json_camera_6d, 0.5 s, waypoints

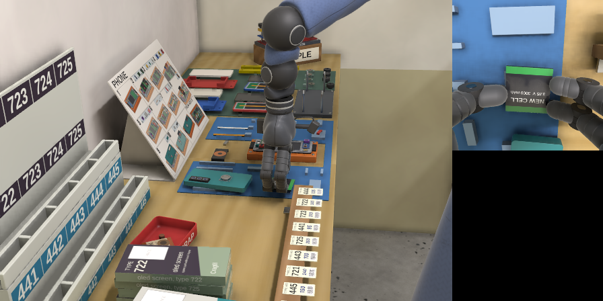R 123 73 1384, 4 91 42, -27 41 -87, 44, tips 0 -34 159, 15 33 160, -15 33 161. Camera 657, -4 -91 -41
{"arm": {"position": [0.123, 0.073, 1.384], "rotation": [0.963, 0.073, -0.259, -0.266, 0.412, -0.872], "gripper": 0.044, "thumb": [0.000, -0.034, 0.159], "index": [0.015, 0.033, 0.160], "middle": [-0.015, 0.033, 0.161]}}

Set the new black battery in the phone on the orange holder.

{"arm": {"position": [0.122, 0.064, 1.380], "rotation": [0.963, 0.073, -0.259, -0.266, 0.412, -0.872], "gripper": 0.035, "thumb": [0.000, -0.030, 0.158], "index": [0.015, 0.029, 0.160], "middle": [-0.015, 0.029, 0.160]}}
